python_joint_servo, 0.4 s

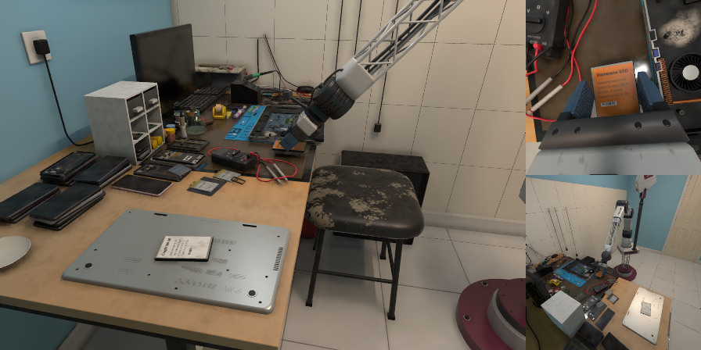R joints -53 13 51 74 -89 6 -84, 619 776 44, 48 48 -74, 70 -71 0, 69. Camera -200 1407 453, 74 -49 -46, -55 -84 0
arm.servo_j([-0.933, 0.221, 0.883, 1.299, -1.553, 0.102, -1.475])
arm.gripper.move(0.069)

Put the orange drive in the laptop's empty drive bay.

arm.servo_j([-0.843, 0.342, 0.548, 1.516, -1.498, 0.036, -1.603])
arm.gripper.move(0.059)
